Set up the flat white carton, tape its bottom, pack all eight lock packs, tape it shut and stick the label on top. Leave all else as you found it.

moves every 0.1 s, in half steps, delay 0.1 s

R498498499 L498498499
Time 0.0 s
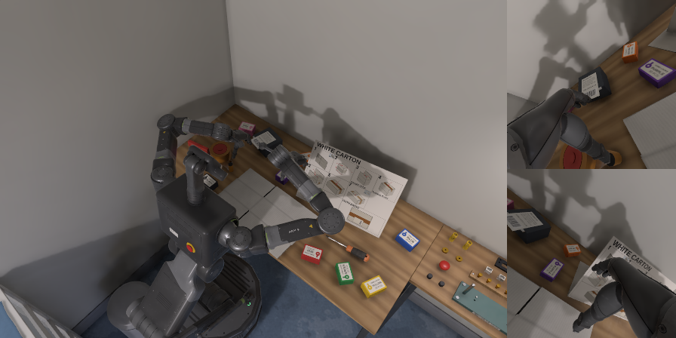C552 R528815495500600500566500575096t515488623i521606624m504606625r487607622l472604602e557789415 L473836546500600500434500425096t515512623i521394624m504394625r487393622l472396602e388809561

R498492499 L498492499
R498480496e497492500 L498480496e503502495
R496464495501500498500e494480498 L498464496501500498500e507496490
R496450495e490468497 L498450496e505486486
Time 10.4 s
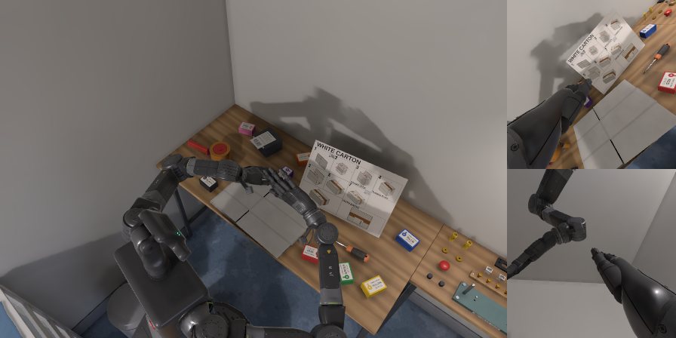C552 R524750436504507600419442507029t555604575i527641601m504653602r483645598l461622587e539781313 L490801460500600500421500439028t556396574i527359601m504347602r483355597l461378587e410790481

R577492530464516644500
R562502530468520624500l500501498
R542510527468522600500
R525520523465522583500l500499500e502480514
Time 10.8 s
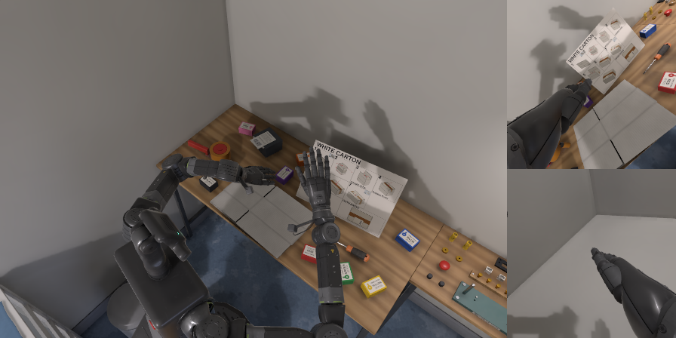C552 R539752442495535594505406535029t555604575i527641601m504653602r483645598l460624584e539780314 L490801460500600500421500439028t556396574i527359601m504347602r483355597l461378587e410790481

R513530517461520578500l500499501e503474510
R500548510457516577500e502476511
R493560503457514577500
R487568498459512581500 Ll499498497
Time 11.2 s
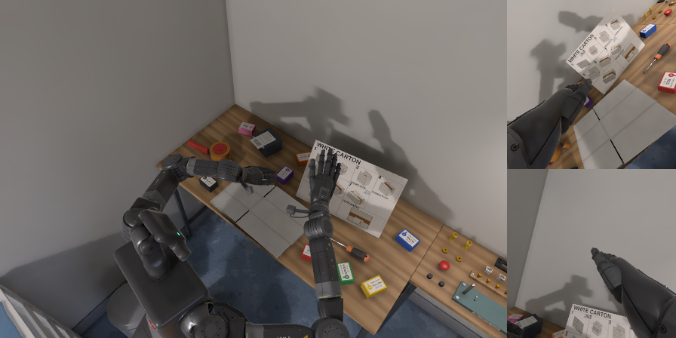C552 R540761444481553583554435554029t555604575i527641601m504653602r483645598l460623585e540776316 L489801460500600500421500439028t556396574i527359601m504347602r483355597l461378587e410789481

R483574493461512585500
R481578492463512589500e500498510
R483578490466512589500e500500507
R483574490469516588500e500506507
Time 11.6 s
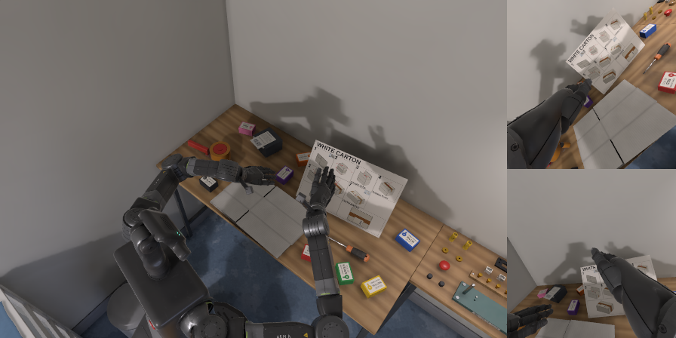C552 R536776443454553572581491558029t555604575i527641601m504653602r483645598l460623585e540776318 L489801460500600500421500439028t556396574i527359601m504347602r483355597l460378587e410790481

R481572489468518586500e499514509
R481570489471518582500e499516509
R481562489471518578500
R481558489472520571500
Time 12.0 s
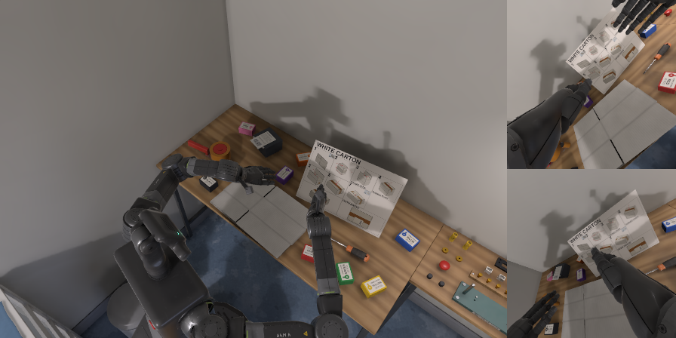C552 R532788441439538569578542546029t555604575i527641601m504653602r483645598l460623585e540778319 L489801460500600500421500439029t556396574i527359600m504347602r483355597l460378587e410790481

R483550490473518565500
R484544491476516557500
R487538491479514549500e498510506
R487530491482512539500
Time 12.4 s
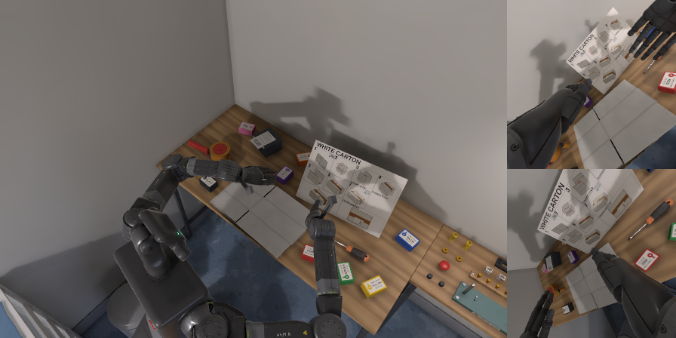C552 R528798439434522572554580525029t555604575i527641601m504653602r483645598l460623585e539782321 L489801460500600500421500439029t556396574i527359600m504347602r483355597l460378587e410790481

R489524492485510531500
R490518493489508522500
R492510497492506514500
R497502498
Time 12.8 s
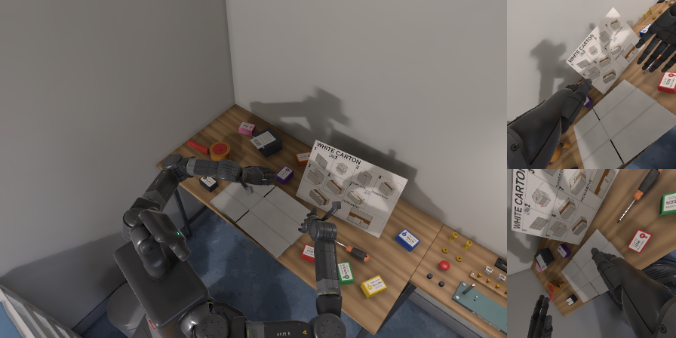C552 R527802438435516574540590516029t555604575i527641600m504653602r483645598l460623585e539783321 L489801460500600500421500439029t556396574i527359600m504347602r483355597l460378587e410790481

R498500499499500502500
hold
R498498499
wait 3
R497496498
hold
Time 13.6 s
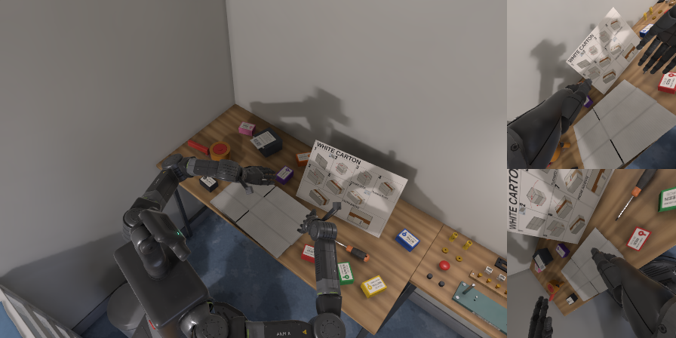C552 R527802438435516574540591515029t555604575i527641600m504653602r483645598l460623585e539784321 L489801460500600500421500439029t556396574i527359600m504347602r483355597l460378587e410790481

R498496496
hold
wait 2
R498520499 L479526536477470494500l500499498
R498542499 L458554573454440485500l500498497
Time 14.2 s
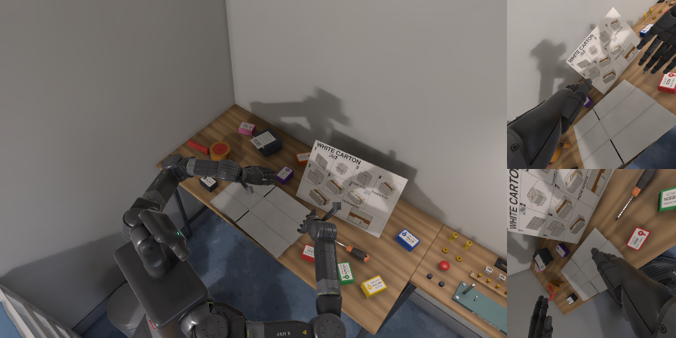C552 R527802438435516574540591515029t555604575i527641600m504653602r483645598l460623585e539784321 L489801460500600499421500439029t556396574i527359600m504347602r483355597l460378586e408791481

R496558499 L441576600438418480500i500500499l500498498
R494556501 L439576599438418480500l499497497
R497558500 L441576596438418480500i500500499l499498498
R500558497 L442576594439418479500i500496495l499498497
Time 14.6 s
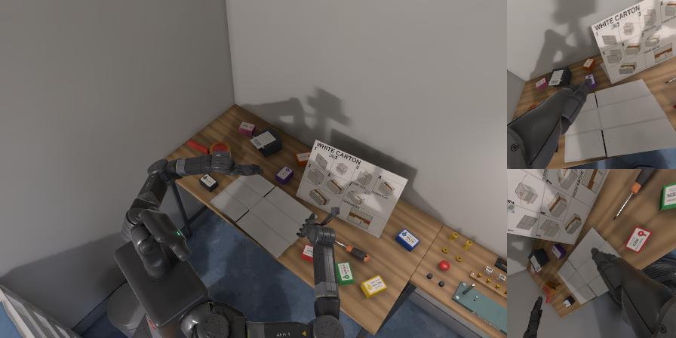C552 R526812438435516574540591515029t555604575i527641600m504653602r483645598l460623585e538788320 L481813475518593469454481413028t556396574i526361602m504347602r483355597l460377586e391798481

R501558496 L443576590441418480500e399514479
R501558496 L440578590440418481500l501500500
R500558497 L441576586440420481500l501502502
R500554497e493520503 L445574581442424481500
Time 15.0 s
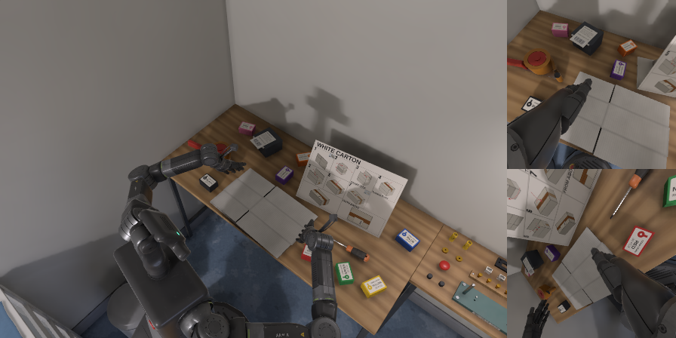C552 R526825438435516574540590515029t555604575i527641600m504653602r483645598l460623585e536795320 L470829494556569454502443418028t556396574i526360601m504347602r483355598l460376584e368802476

R500536497 L463548552462448488500
L485518521
hold
L501498496502500501500
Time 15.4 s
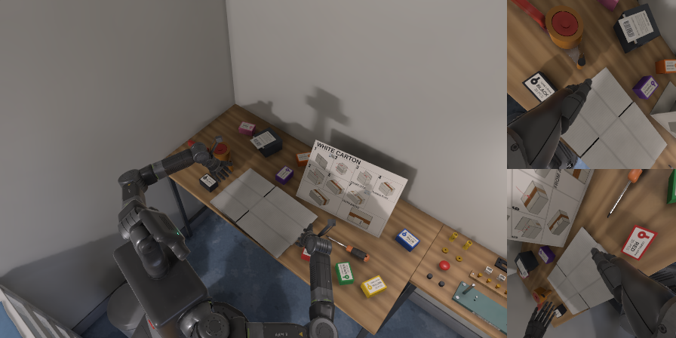C552 R526831438435516574540590515029t555604575i527641600m504653602r483645598l460623585e535797320 L465837504574554459519425437028t556396574i526360601m504347602r483355598l461378585e363804474

Ri500500499 L501498496
hold
R498506499i500500499 L500506497
R497522500i500504495 L500520493
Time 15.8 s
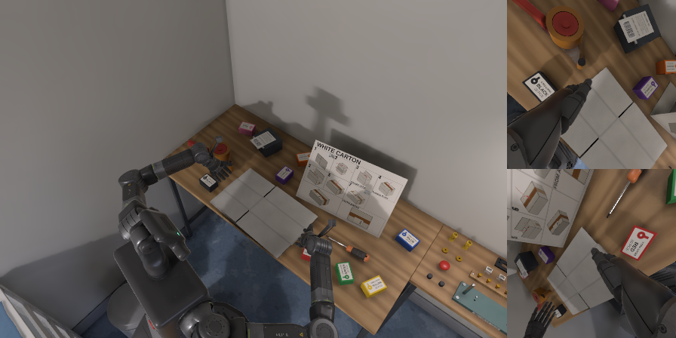C552 R526831438435516574540591515028t555604575i526639602m504653602r483645598l460623585e535797320 L465837504574554459520426436028t556396574i526360601m504347602r483355598l461378585e363804474

R496534502 L500534493
R494538501 L500536493
R498534499 L501532496
R500530497 L501526496
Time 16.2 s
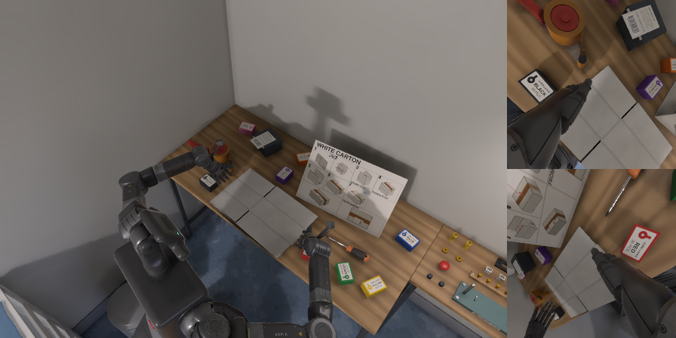C552 R526836439435516574540591515028t555604575i526640601m504653602r483645598l460623585e534800321 L465843503573554459520426436028t556396574i526360601m504347602r483355598l461378585e363806472

R500518497 L500518497
hold
hold
hold
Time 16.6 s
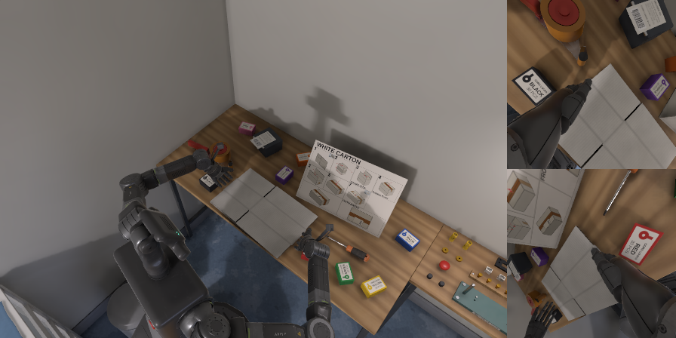C552 R526841439435516574540591515029t555604575i526640601m504653602r483645598l460623585e533802322 L465847503574554459520426436028t556396574i526360601m504347602r483355598l461378585e363807472

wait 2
R501498496 L501496496
L499494494
R501498496
R501498496
hold
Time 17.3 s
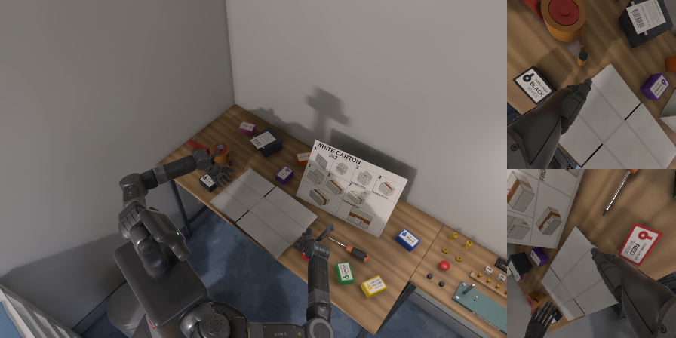C552 R526841439435516574540591515029t555604575i526640601m504653602r483645598l460623585e533802321 L465847503573554459520426436028t556396574i526360601m504347602r483355598l461378585e363807472

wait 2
R500500497 L500498497
L500500497
R500502497 L500502497
R500502497 L500502497
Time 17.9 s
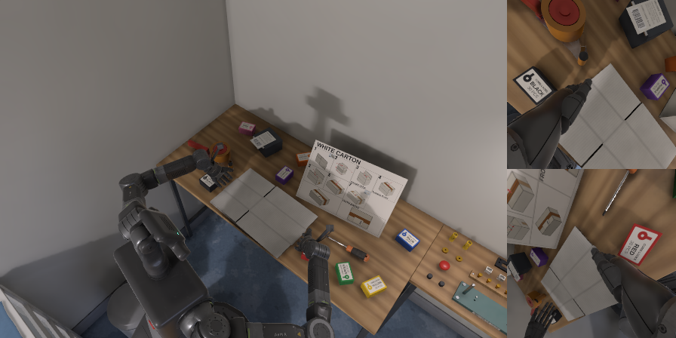C552 R526841439435516574540591515029t555604575i526640601m504653602r483645598l460623585e533802321 L465847503574554459520426436028t556396574i526360601m504347602r483355598l461378585e363807472

R500502497 L500502497
R500502497
R500502497 L500502497
R500502497
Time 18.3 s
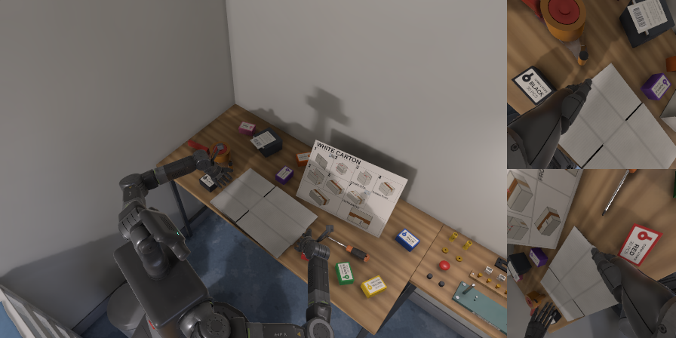C552 R526842439435516574540591515029t555604575i526640601m504653602r483645598l460623585e533803321 L465848503573554459520426436028t556396574i526359601m504347602r483355598l461378585e363808471

R500502497 L500502497
R500502497 L500502497
R500502497
R500502497 L501500496
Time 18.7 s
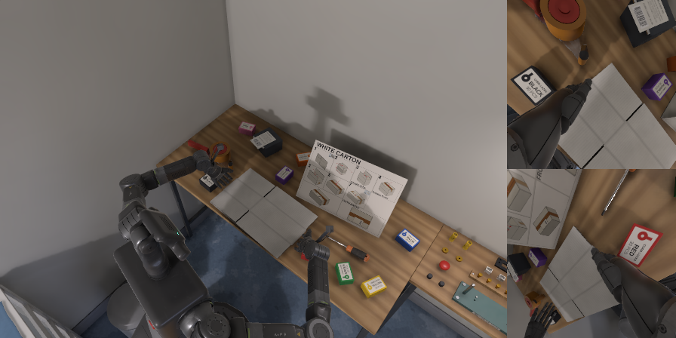C552 R526843439435516574540591515029t555604575i526640601m504653602r483645598l460623585e533803321 L465849503573554459520426436028t556396574i526359601m504347602r483355598l461378585e363808471

R500502497 L501500496
R500502497 L500502497
L500502497
R500502497 L500502497
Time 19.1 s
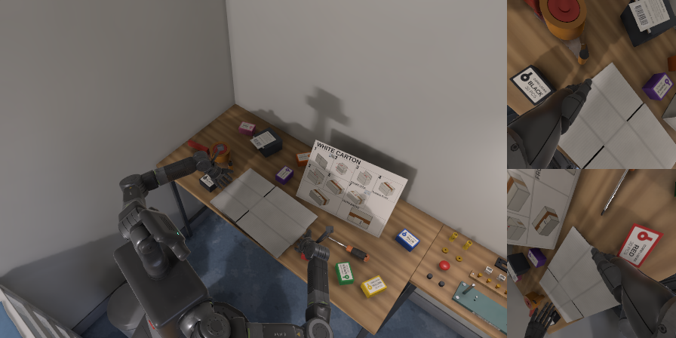C552 R526844439435516574540591515029t555604575i526640601m504653602r483645598l460623585e532803322 L465850502573554459520426436028t556396574i526359601m504347602r483355598l461378585e363808471

R500504497 L500502497
R500504497 L500502497m500501501
R500504497 Lm500499500
R501498498m500501499 L501496498m500499500
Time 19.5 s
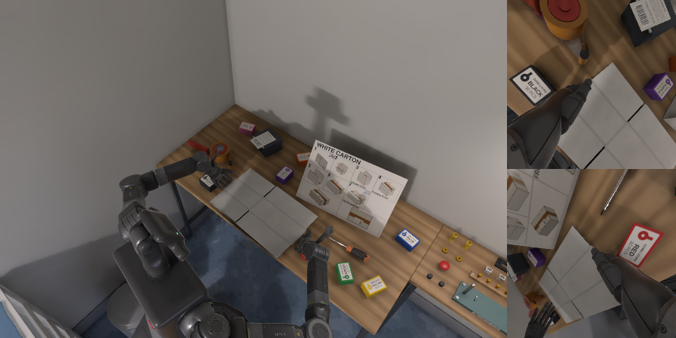C552 R526844439435516574540590515028t555604575i526641601m505653603r483644598l460623585e532804322 L465850503573555460520426436028t556396574i526359601m504348602r483355598l461378585e363808471

hold
Rm499501498r499501499 L501496498m500501500
Rm499501498 Lm500500499
Lm500500499
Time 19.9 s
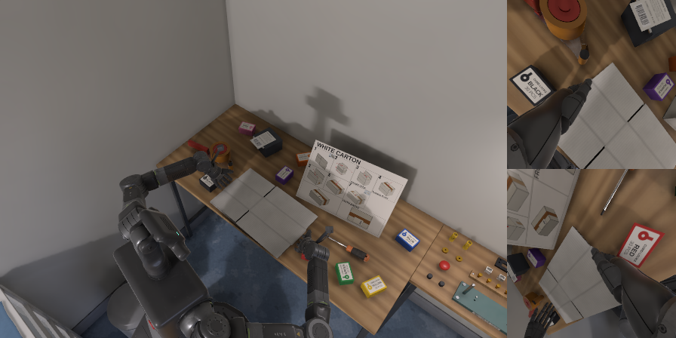C552 R526844439435517574540590515028t555604575i526641601m505653603r483645598l460623585e532804322 L465850503573555460520426436029t556396574i526359600m505347602r483355598l461378585e363808471

hold
hold
R491494506m499500500 L510496490
R485490514 L514494483497500498500
R489482509500500500500m500501500 L505488486486508485500
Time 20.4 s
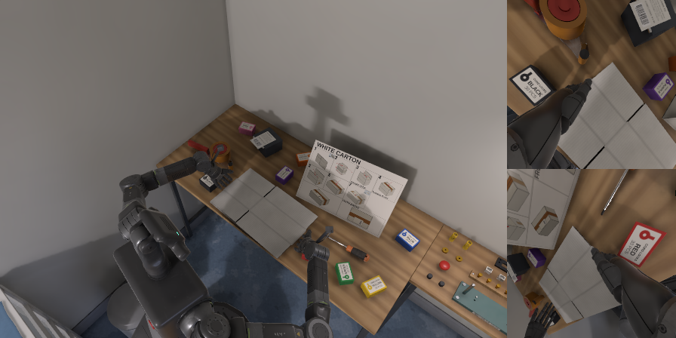C552 R526844439435517574540590515029t555604575i526641601m504653602r482645597l460623585e532804322 L465850502573554459520426436029t556396574i526359600m505347602r483355598l461378585e363808471

R500474493498500499500m501499501 L485482497473516473500m500501502r499500500
R506466482497500498500m501497503 L476480503464522464500m500501502r500502502
R507464480497502498500m501497503r500499501 L473482503460524459500
R508464481498502496500m501498503 L475486504460524459500m498503503
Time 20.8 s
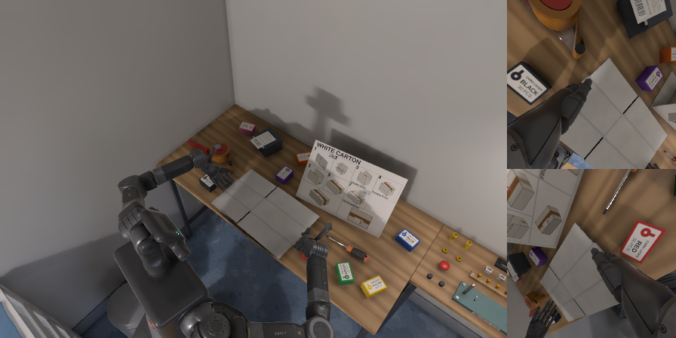C552 R525840439436519574541590513029t555604575i526641601m504655600r482645597l460623585e534800321 L463846501576534444500414449030t556396574i526359600m506345600r483354596l461378585e361810469

R510464483498502496500 L475492507459524458500r500502502
R509462484m501497504 L478496506459524461500m496503504r500501501
R507458487497502498500 L479496505461522462500
R492456501497502498500 L495498494473516473500m496502503
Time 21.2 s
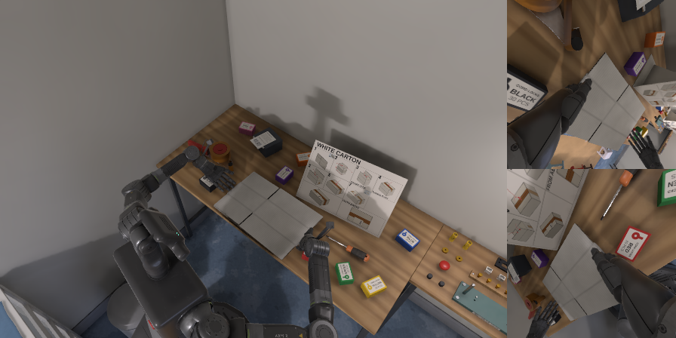C552 R527834436437522575544589510030t555604575i526641600m504655600r482645597l460623585e535797319 L459843503572503431474408470029t556396574i526359600m506346601r483356598l461378585e366815468

R478452516496502495500 L507498483m496503503
R469454527498502496500 L517500476
R467458528498502499500m500495506r501497503e505474531 L520502472r500499499
R472474522 L517504476
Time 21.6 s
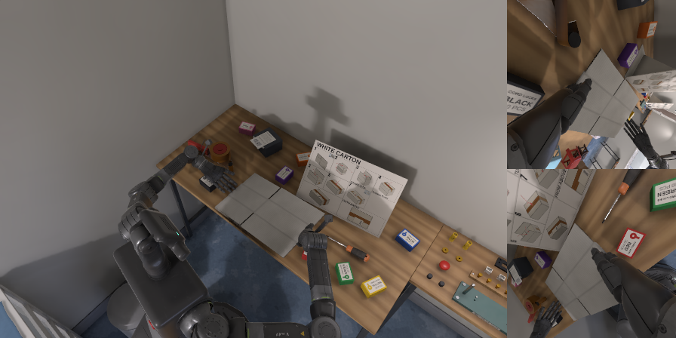C552 R526826437440528575548588505031t555604575i526641600m505658596r482648593l460623585e537791321 L458842503568489427463409480031t556396574i526359600m504343598r483356598l461378585e371817468

Rr500496506 L515506479
R487498511505496506500m499492510r499495507
R489500509m499489513r499494508 Lm497508509
Rm499488515r500490512 Lm497508510
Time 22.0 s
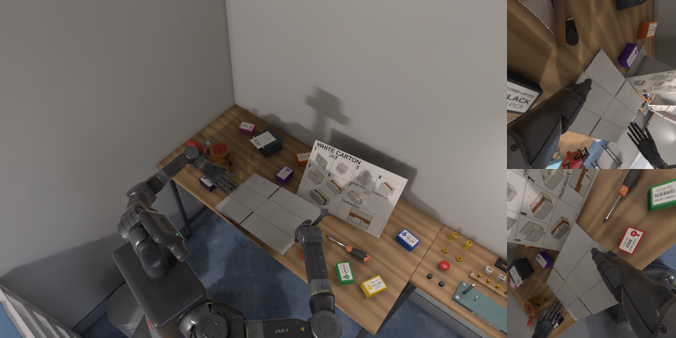C552 R524823439442531575550587502032t555604575i526641600m505660594r482650590l460623585e538788323 L459842502569491428465409478031t556396574i526359600m504342596r483355597l461378585e370817468

Rm499486516r500490512 Lm497511512
Rm499485516r500490512 Lm498511513
R483500513m499485516r500490511 L514506480i500500499m498510512
R480502515r500490511 L516506477m498510512
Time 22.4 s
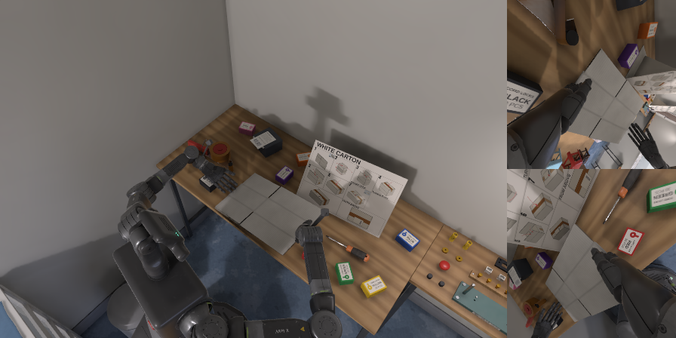C552 R524823439443532575551586502030t555604575i526641600m505657598r482648594l460623585e538788323 L459842502569492428466409477031t556396574i526359600m504343597r483355597l461378585e369817468

R477502518r500490511 L516506477i500500499m498512513
Rm499486514r500489512 L515508479i501496495
Rm499485515r500488512 Lm498513515
Lm498514515
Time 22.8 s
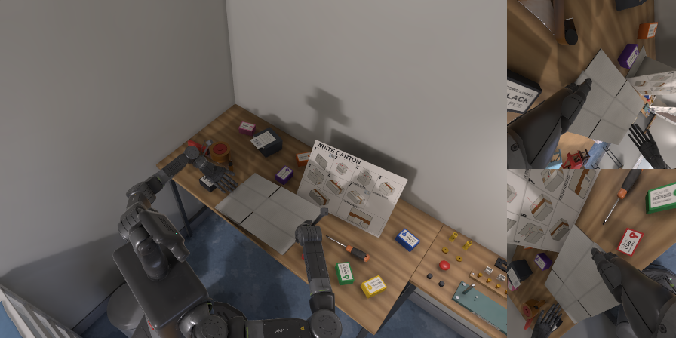C552 R524823439443534575552586501030t555604575i526641600m505656598r482647594l460623585e538787324 L459842501569493428467409476030t556396574i526361602m504342596r483355597l461378585e369817468

Rm499485515r500488512 Lm498515516
Rm499485515r500488513 Lm498517517
hold
Rm499485516r500487513 Lm499517517
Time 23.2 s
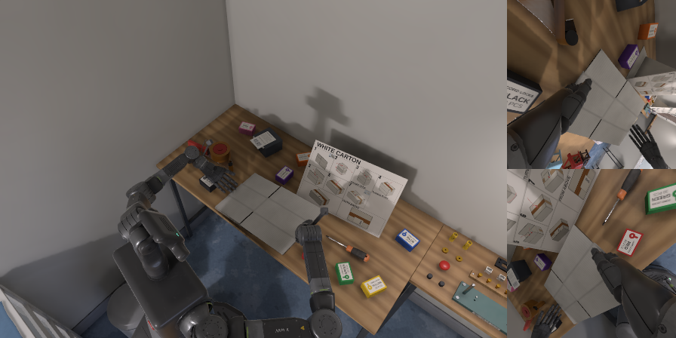C552 R525823439443534575552586500030t555604575i526641600m504656599r482647595l460623585e538787324 L459842502569494428467409476030t556396574i526360601m504343598r483355597l461378585e369817468

Rr500488513 Lm499517517
Rm499483517r500487513 Lm499517517
R473502517i500500499 L519506474m498518517
R470504521r500488512 L520506472m498519518r499500500
R469504522i500500499m499482517r501487512 L521506471
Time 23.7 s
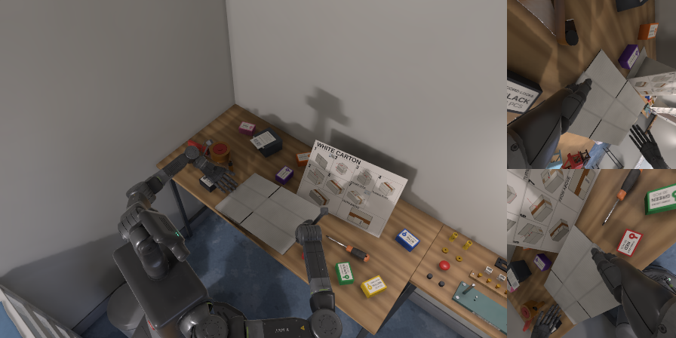C552 R525823439444535575552585500029t555604575i526640602m504656599r482646596l460623585e538787324 L459842502569494428467409476030t556396574i526360601m504344598r483355597l461378585e369817468

R470502521i501504495
Rm499480519r501485514 Lm499520519r499501501
hold
Rm499479519r501485514 Lm499521520
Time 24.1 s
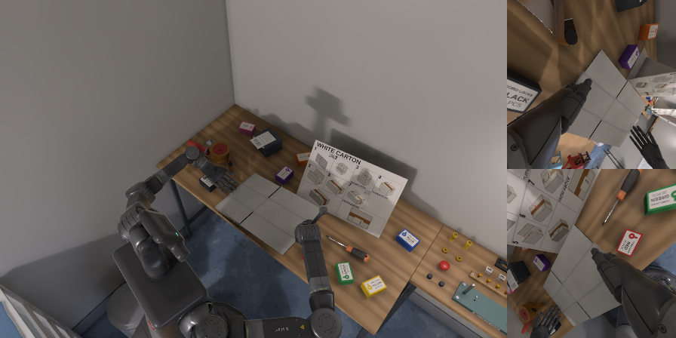C552 R524823439444536575553585499030t555604575i527640601m504656599r482646595l460623585e538787325 L460842501570495429468409475030t556396574i527360601m504344598r482355597l461378585e368817468

Rr501485515
Rm499478519 Lm499522521r500500501
Ri500503496m499478519r500484515 Lm499523521
Rm499478519 Lm499524522
R470498521517492517500m499478519 L516508477480512483500m499525523
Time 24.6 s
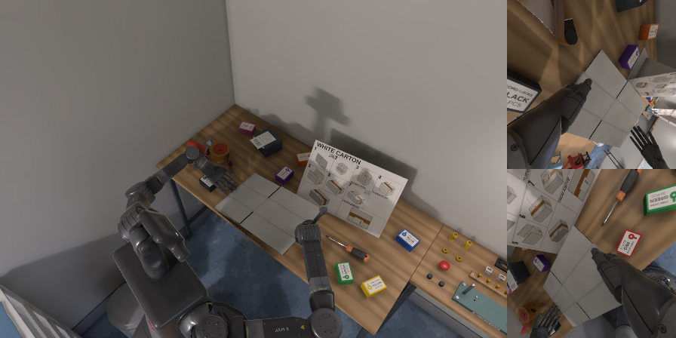C552 R525823439445536575553585499029t555604575i527640601m505654601r482645597l460623585e538787325 L460842501570496429468409475030t556396574i527360601m504344598r482355598l461378585e368817468

R472490519519490521500m499478519 L514508478477514481500i500497496m499526523r500504504
R470484518523488524500 L514510480472516477500m499526523r500500499
R470482518524486525500 L514510480471516475500r500502502
R469486519523488524500m499478520 L516508477473516476500m498527523r499499498
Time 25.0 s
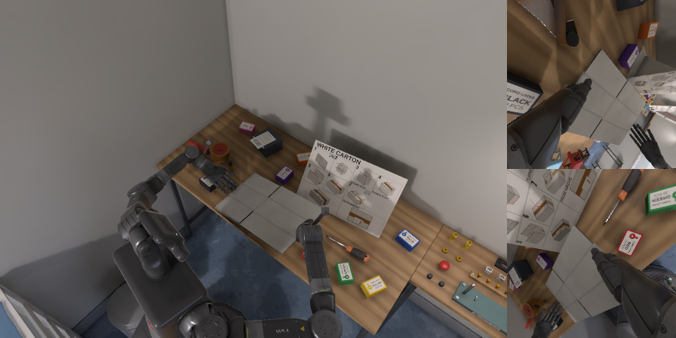C552 R525820438442532575551586503029t555604575i526640601m504654601r482645597l460623585e538787323 L458842503568490427464409479030t556396574i526360601m505345600r483357599l461378585e372817468

Rm499477520 Lr500498498
R470500521r501486512
Rm497485512r500493506 L517502476m498524518r500499499
Rm496487510r499497503
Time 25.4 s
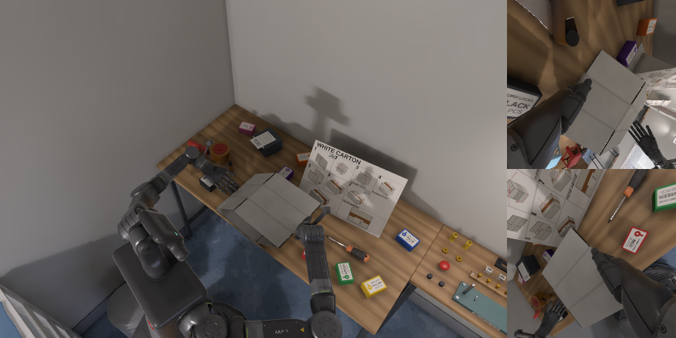C552 R524817440440527576549587507024t555604575i526640601m507644611r485634608l460623585e538788323 L458843503566485426461410483028t556396574i526359601m505348604r483356598l461378585e374818468

Rm495489508r498499501 Lm498523518r500499499
R476516513510492517500m495491507r497501500
Rm494492506r497500500 Lm497522517
Rm494493506r497501499 Lr499499498
R479516512m493493506r496502498 Lm497521517
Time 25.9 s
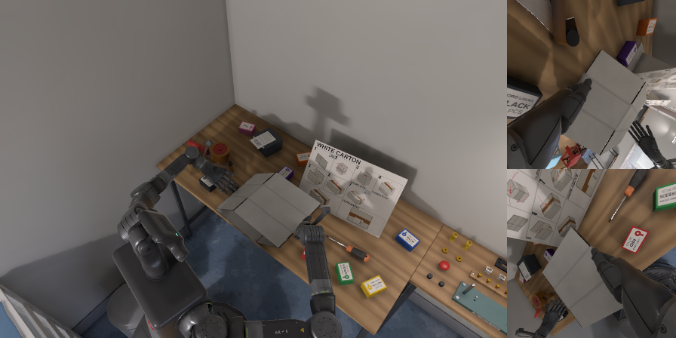C552 R524817440440527575548587507025t555604575i526640601m507647609r484637605l460623585e538788323 L458843503566485426461410483028t556396574i526359601m505348604r483355598l461378585e374818468

Rm493494506r496502498
Rm494493506r497501499 Lm497520516
Rm494490509r498498501
Rm495491509r498498501
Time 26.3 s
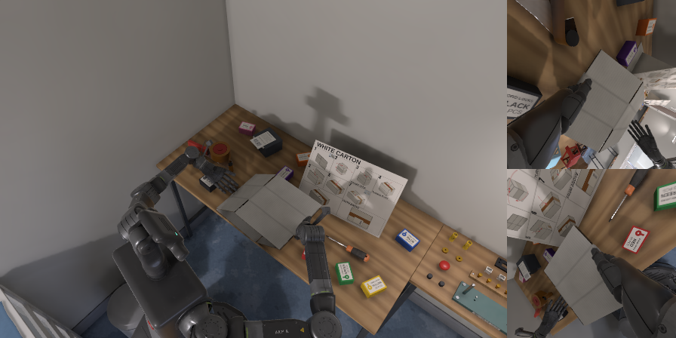C552 R523818440440526575548587508028t555604575i526640601m504653603r482644599l460623585e538788323 L458843503566485426460410483028t556396574i526359601m504348604r482355597l461378585e374818468

R479506512508496513500m495490510r498498501 L520502472485508490500m497519516
R470486518502500504500m495490510r499498503 L526500464492504497500m497519515
R460462525496504492500m495490510r499498503 L533498457501500506500r501500500
R450450536494506488500m496490510r499497504 L542496449504498508500m497518515
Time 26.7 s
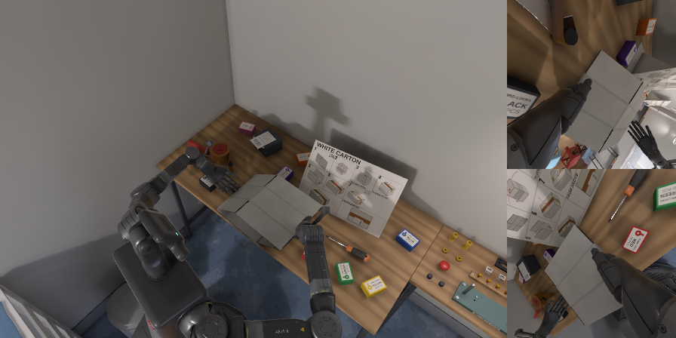C552 R523817440441528576550587506029t555604575i526641601m503655601r481645597l460623585e538787324 L460843502567487427462409481028t556396574i526359601m504348604r482355597l461378585e372818468

R448452539495506489500m497490510r500497503 L547494445504496508500m499517513
R445460542499506492500m498490509r500498502e493466554 L554494438503496507500m501515511r499500500
R445470542502506494500r500499501e489472556 L558492436502498504500
R445486542502504494500m498493506 L555494441500500500500m502512509
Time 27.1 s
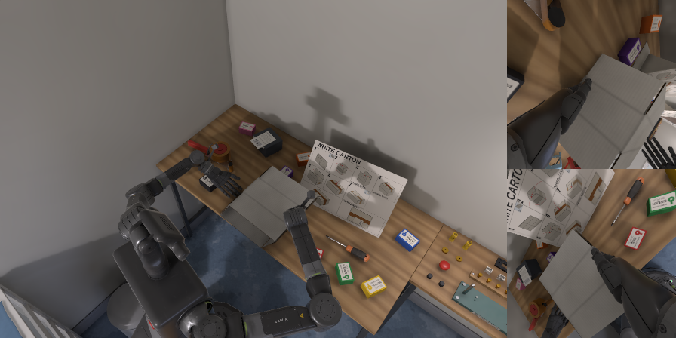C552 R514806448451541577562579497026t555604575i526641601m503649607r482643600l460623585e537775336 L468843492571500430473408472024t556396574i526359601m501355610r482355597l461378585e368818466

R447498543502504494500m497494505r500501499 L549494449498500499500m503509507
R450508543501504496500r501502498 L533496464m503505505
R453510542501504496500m499499500r501502498 L518496478m504502502
R450514543499504494500m500501499 L503496492498502496500m503500501
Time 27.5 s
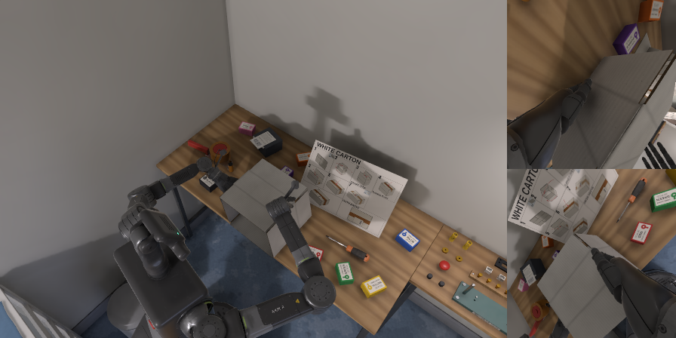C552 R506806455455544578565575495024t555604575i526641601m502644611r482644599l460623585e534774345 L476842485571501430473408472021t556396574i526359601m503361615r482355597l461378585e370820465

R449518544500504493500m501502498e469496564 L494496501493504493500m503498499
R445526549500504493500m501503498 L485500514488508486500m502497498
R443534552500504490500m502503498 L478502521481512479500m501497497
R438544556500504490500m502503497 L471504531473516473500m501496497
